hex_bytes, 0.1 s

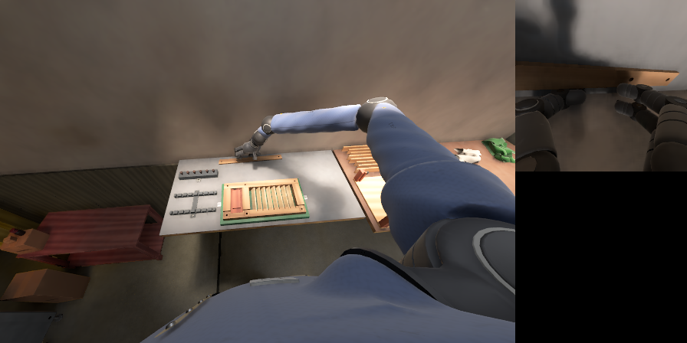R -86 817 800, -38 87 32, -91 -29 -28, 45, tips 0 -35 158, 15 33 160, -15 33 160. Base. Head -15 50. Camera 837, 0 78 63, 100 0 0

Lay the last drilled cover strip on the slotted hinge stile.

84E80C7EB800800800B3C800800800800800800800800800800800800800800
